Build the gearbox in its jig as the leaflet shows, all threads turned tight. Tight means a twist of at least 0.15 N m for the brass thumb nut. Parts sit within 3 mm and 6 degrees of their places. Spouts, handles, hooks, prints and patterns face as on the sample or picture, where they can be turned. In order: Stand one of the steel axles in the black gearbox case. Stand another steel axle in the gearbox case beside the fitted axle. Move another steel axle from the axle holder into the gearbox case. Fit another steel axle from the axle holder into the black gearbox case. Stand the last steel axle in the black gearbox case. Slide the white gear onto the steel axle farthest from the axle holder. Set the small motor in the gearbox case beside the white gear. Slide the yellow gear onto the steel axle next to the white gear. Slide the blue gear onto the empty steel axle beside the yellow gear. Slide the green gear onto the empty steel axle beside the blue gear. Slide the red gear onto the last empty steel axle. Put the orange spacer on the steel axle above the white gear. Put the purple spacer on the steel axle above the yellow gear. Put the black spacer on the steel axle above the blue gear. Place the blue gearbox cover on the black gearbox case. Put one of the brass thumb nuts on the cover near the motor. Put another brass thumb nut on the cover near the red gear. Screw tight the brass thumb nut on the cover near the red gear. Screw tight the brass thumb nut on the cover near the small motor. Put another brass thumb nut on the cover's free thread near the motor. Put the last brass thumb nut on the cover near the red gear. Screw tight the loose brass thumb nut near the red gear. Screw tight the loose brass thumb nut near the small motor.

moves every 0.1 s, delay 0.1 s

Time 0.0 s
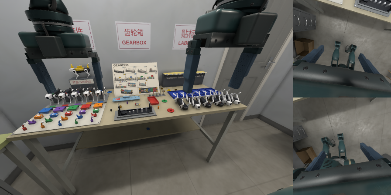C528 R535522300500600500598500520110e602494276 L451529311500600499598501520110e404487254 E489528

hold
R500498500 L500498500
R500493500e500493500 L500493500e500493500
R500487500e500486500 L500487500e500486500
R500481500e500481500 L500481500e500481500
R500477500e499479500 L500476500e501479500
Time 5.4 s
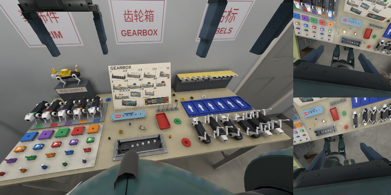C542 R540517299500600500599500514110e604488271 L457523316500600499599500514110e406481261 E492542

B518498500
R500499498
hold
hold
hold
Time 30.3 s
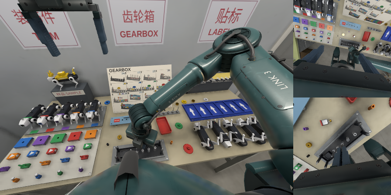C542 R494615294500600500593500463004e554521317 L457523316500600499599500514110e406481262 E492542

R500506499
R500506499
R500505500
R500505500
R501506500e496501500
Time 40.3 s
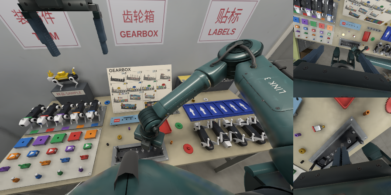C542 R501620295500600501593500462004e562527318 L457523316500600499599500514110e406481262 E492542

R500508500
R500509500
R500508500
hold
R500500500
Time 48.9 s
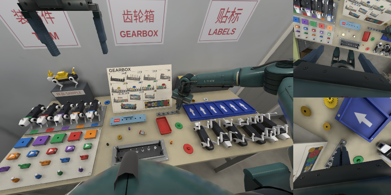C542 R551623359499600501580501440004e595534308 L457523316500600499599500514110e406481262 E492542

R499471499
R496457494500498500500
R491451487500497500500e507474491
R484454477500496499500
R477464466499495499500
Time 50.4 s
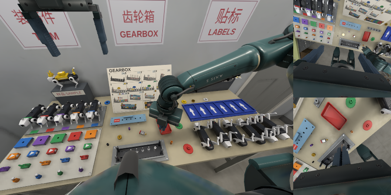C542 R515599304501600501591500459004e583514309 L457523316500600499599501514110e406481262 E492542

R491529486500498501500
R496521494
R499511498500499500500
hold
hold
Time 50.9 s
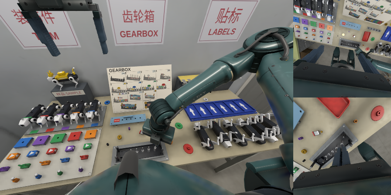C542 R509611296500600500593500462004e573520314 L457523316500600499599500514110e406481262 E492542

R500500500
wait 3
R500501500
R500504500
R499506500
R499506499
R500505499
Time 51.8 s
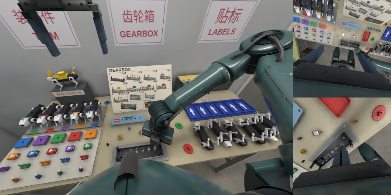C542 R509613296500600500593500462004e572521315 L457523316500600499599500514110e406481262 E492542

R500505500
R500506500
R500507501
R500507501
R501507501
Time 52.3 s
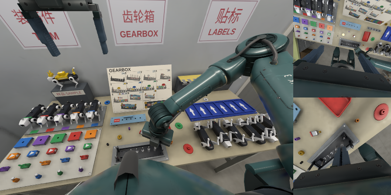C542 R509616296500600500593500463004e571523316 L457523316500600499599500514110e406481262 E492542

R501508501
R501508501
R500509501
R500509501
R501509501
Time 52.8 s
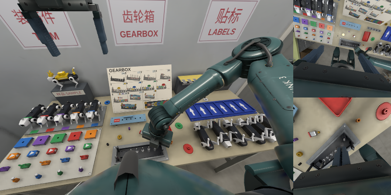C542 R509619296500600500593500463004e570525316 L457523316500600499599500514110e406481262 E492542

R501508501
R501509501
R501509501
R501509501
R500507501
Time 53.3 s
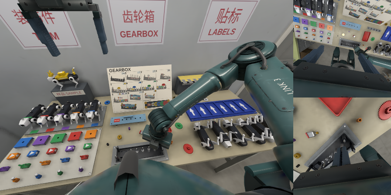C542 R509622296500600500593501463004e570528317 L457523316500600499599500514110e406481262 E492542

hold
hold
R501505501
R501506501
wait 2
R501503501e497499500
R501501501500500500510
R501500501
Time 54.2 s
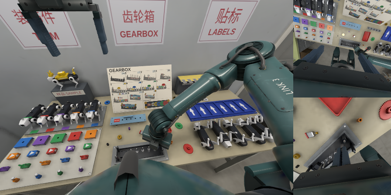C542 R509622296500600500593500463007e569527317 L457523316500600499599500514110e406481262 E492542

hold
hold
hold
hold
R500489500500501500513
R501479501500503500500
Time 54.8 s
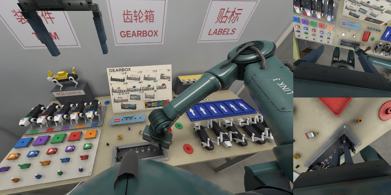C542 R509622296500600500593500462014e570527317 L457523316500600499599500514110e406481262 E492542

R506477506499510501500
R513481514498518501500
R522487524497526502500
R529492532496532503500e544498482
R534496536496534503500
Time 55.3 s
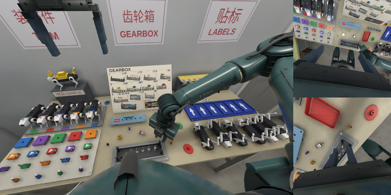C542 R517612304497600498576501435027e582522312 L457523316500600499599500514110e406481262 E492542

R536499537497533503500e545512477
R538501538498533503500e542519476
R539502539499533504500
R540503539499533504500
R541504539500532504500
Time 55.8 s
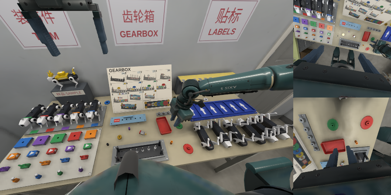C542 R536611325487599498522501403027e605527299 L457523316500600499599500514110e406481262 E492542

R541505539500532504500
R541505539501532504500e517514483
R542505540502531504500
R544505539502531504500
R544505538502531504500
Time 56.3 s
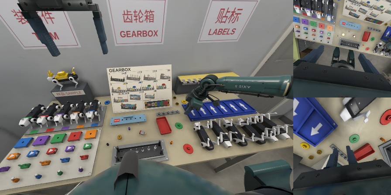C542 R559614347480598508463500407027e616534289 L457523316500600499599500514110e406481262 E492542

R544506538503531504500
R544506537504531503500
R545506537504532503500
R546506536505532503500e497502504
R548506535506532502500
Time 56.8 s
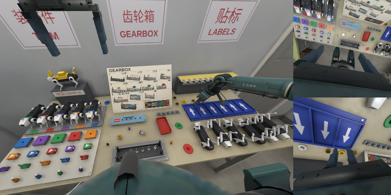C542 R584617368482595525417499445027e618538287 L457523316500600499599500514110e406481262 E492542

R548506534506531501500
R548507533505531501500
R544506530505528500500
R538505525504524500500
R527504519503517500500
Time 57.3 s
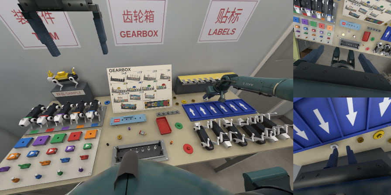C542 R609620385499592540400499498027e613541293 L457523316500600499599500514110e406481262 E492542

R517503513502511499500
R507502506501505499500
hold
hold
hold
R500500501
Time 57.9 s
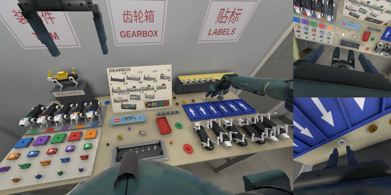C542 R616622390505591541401499512027e609544297 L457523316500600499599500514110e406481262 E492542

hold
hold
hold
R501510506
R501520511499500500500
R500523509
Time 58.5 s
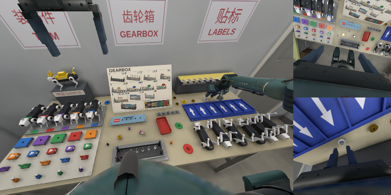C542 R616623391505591541401500512027e608545299 L457523316500600499599500514110e406481262 E492542

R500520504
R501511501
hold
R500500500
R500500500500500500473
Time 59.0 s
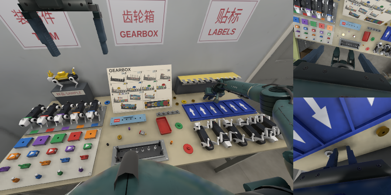C542 R616631393504591541401499512027e602552302 L457523316500600499599500514110e406481262 E492542

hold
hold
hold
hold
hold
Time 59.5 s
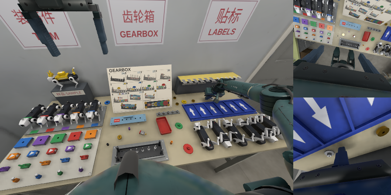C542 R616631393504591541401499512000e602552302 L457523316500600499599500514110e406481262 E492542

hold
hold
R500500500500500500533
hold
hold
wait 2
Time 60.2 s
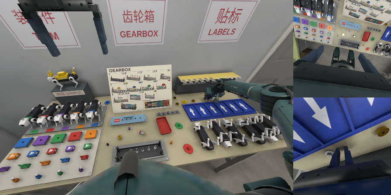C542 R616631393504591541401499512019e602552302 L457523316500600499599500514110e406481262 E492542

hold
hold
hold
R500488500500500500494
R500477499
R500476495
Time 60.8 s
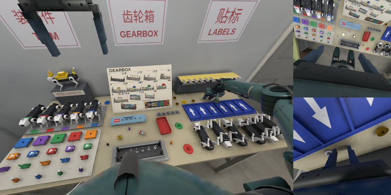C542 R616629393504591541401500512028e602551302 L457523316500600499599500514110e406481262 E492542

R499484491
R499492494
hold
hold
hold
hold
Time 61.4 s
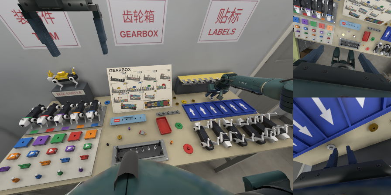C542 R616622391505591541401500512027e608545298 L457523316500600499599500514110e406481262 E492542

R508497499504500499500
R517494497508500499500e514492487
R524495495511500499500e518494481
R524498496512500499500
R518502497510500499500
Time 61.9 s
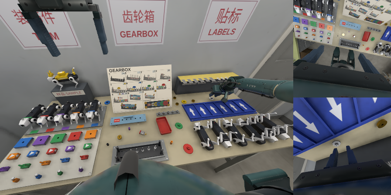C542 R625620389506584554401500512027e614543291 L457523316500600499599500514110e406481262 E492542

R510504499507500499500
R504503499
R501501499501500500500
R500500500
hold
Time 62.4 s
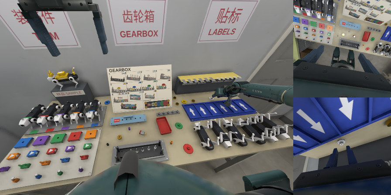C542 R627621389507580559401499512027e616544289 L457523316500600499599500514110e406481262 E492542

hold
hold
R501507505
R502513511
R502516515
R503516514
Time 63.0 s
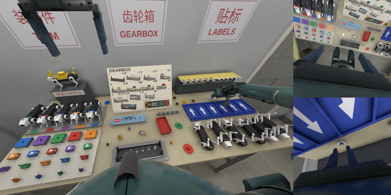C542 R628625392507580559401499512027e614547292 L457523316500600499599500514110e406481262 E492542

R502515511
R501512508
R501506504
R501502501
hold
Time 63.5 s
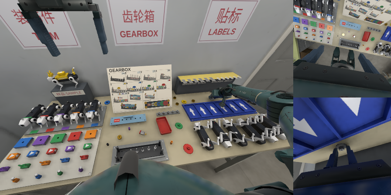C542 R629631397507580559401499512027e606556298 L457523316500600499599500514110e406481262 E492542

hold
R499500500500500500473
hold
hold
hold
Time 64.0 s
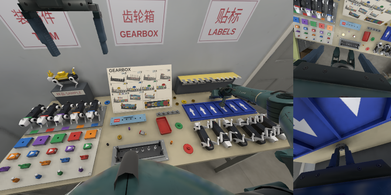C542 R628631397507580559401499512013e606556298 L457523316500600499599500514110e406481262 E492542

hold
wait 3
R498490499500498500500
R493480496500496500500
R481476487500491500500
R466478477500485500500
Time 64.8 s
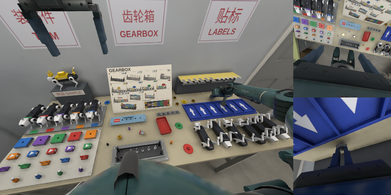C542 R626625395504580559400500508012e612549293 L457523316500600499599500514110e406481262 E492542

R455481469500482500500
R448485464499480501500
R445488462499479501500
R443490462500478500500
R443492462500479500500
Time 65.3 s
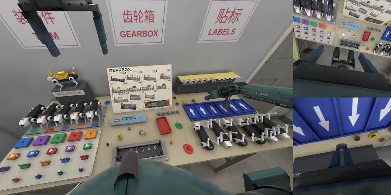C542 R604617379486580558403500477012e623541280 L457523316500600499599500514110e406481262 E492542

R443493462499479501500
R444494461499479501500e506497488
R445494461500479500500
R446495461500479500500
R446496462499480500500
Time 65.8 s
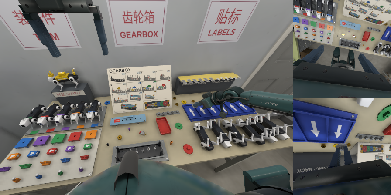C542 R570613356464580547421501438012e627541270 L457524316500600499599500514110e406482262 E492542

R445496461499480500500
R445496461500479501500
R445497460500479501500e493496515 Le500501500
R445497460499480500500
R445497460500480500500
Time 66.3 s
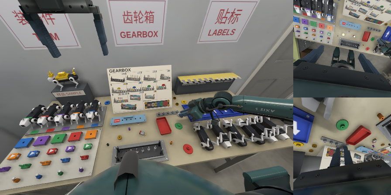C542 R544612336450580532447500415012e626541274 L457524316500600499599500514110e406482262 E492542

R446498460500480500500
R446498460500480501500e477497535 Le500501500
R446499459499480501500e472495539
R447500459499481500500
R447501460500482500500
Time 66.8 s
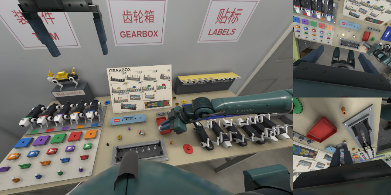C542 R514610314442581511482500402012e615539291 L457523316500600499599501514110e406482262 E492542

R451502463500483500500
R456504467500485501500e456508531
R468506476500489501500e463506522
R480507485500494500500
R491505492500497500500
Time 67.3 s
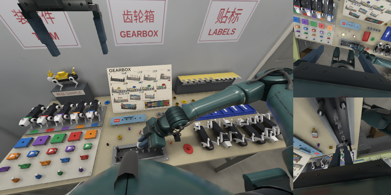C542 R490612295442581493512500401012e592542310 L457523316500600499599500514110e406482262 E492542

hold
hold
hold
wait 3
R499500500
R496500500
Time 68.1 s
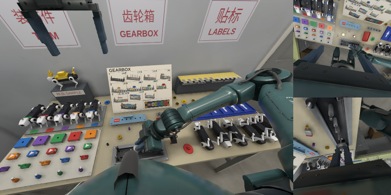C542 R487613293442581492514500401012e589543311 L457523316500600499599500514110e406481262 E492542

R495500500
R494500500
R494500499
R494500499
R494500499
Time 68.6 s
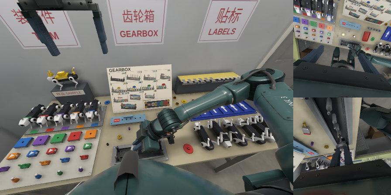C542 R485613293442581492514500401012e587544312 L457523316500600499599500514110e406481262 E492542

R495501499
R495501499
R494501499
R494502500
R496503500
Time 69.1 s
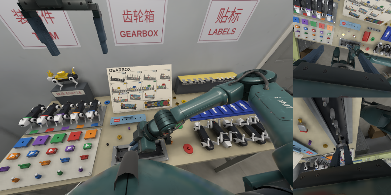C542 R482613292442581492514500401012e583545314 L457523316500600499599500514110e406481262 E492542

R497504500
R497505499
R498505499
R500505500
R501506501
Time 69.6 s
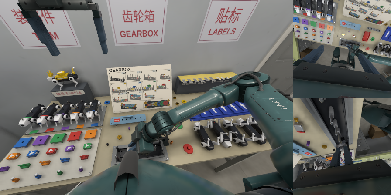C542 R480616292442581492514500401012e581547314 L457523316500600499599500514110e406481262 E492542

R501506501
R500506500
R500506500
R500506500
R500505500
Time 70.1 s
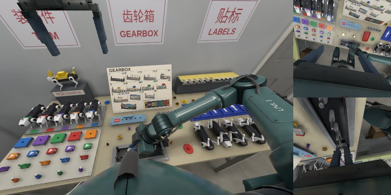C542 R480619292442581492514500401012e581550314 L457523316500600499599500514110e406481262 E492542

R500506500
R500506500
R500506500e498499501
R500505500e498499501
R500505500e500502500
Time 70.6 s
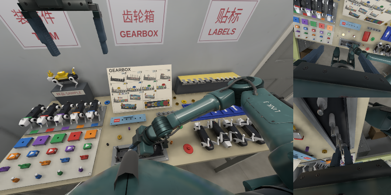C542 R480622292442581492514500401012e581552314 L457523316500600499599500514110e406482262 E492542

R500506500e500506499
R500506500e501506499
R500506500e500503500
R500505500e500502500
R500503500
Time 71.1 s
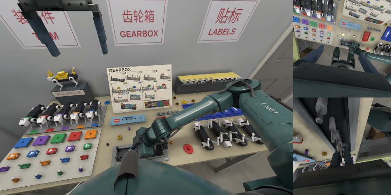C542 R480625292442581492514500401012e580554314 L457523316500600499599500514110e406482262 E492542

hold
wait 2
R500501500499500500510
R500501500499500500509
hold
hold
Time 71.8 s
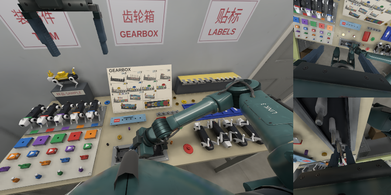C542 R480626292441580491514500401021e581554314 L457523316500600499599500514110e406482262 E492542

hold
hold
R500486500
R501473501500501499510
R502470503501504496500
R504473508501508492500
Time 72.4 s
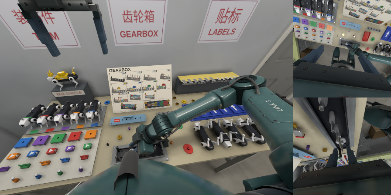C542 R481618293442581492513500401031e581550314 L457523316500600499599500514110e406482262 E492542

R509482519500515486500e488476505
R515493530499522481500e483474506 Le499498500
R519503538498526477500
R521511541496527476500
R520515537494525478500
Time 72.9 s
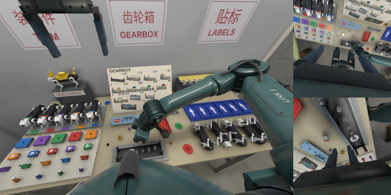C542 R488614307472596506476500403031e575539317 L457524316500600499599501514110e406482262 E492542

R518518530493522481500
R512518519494516486500
R506516509496510492500
R502510503498505496500
R501504501
